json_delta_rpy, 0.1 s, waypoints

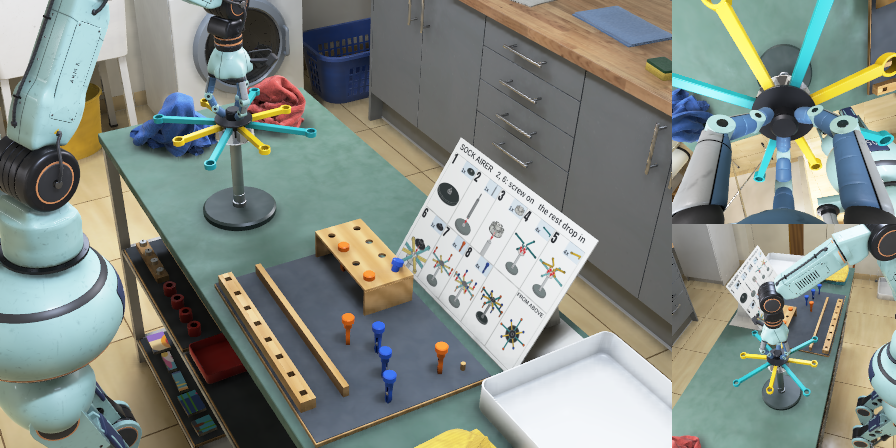R 448 206 264, 0 0 -100, -77 -64 0, 28, tips 0 -22 146, 19 11 147, -20 11 147. Base. Camera -159 -1459 1158, 38 73 -56, 89 -46 0

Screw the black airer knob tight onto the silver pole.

{"arm": {"position": {"x": 0.2, "y": -0.1, "z": 0.5}, "rotation": {"roll": 0.0, "pitch": 0.0, "yaw": 5.0}, "grip": 0.23, "thumb": {"thumb_x": 0.0, "thumb_y": -3.0, "thumb_z": 0.0}, "index": {"index_x": 3.0, "index_y": 1.0, "index_z": 0.0}, "middle": {"middle_x": -2.0, "middle_y": 2.0, "middle_z": 0.0}}, "base": {"forward": 0.0, "left": -0.5, "turn_left": 0.0}}
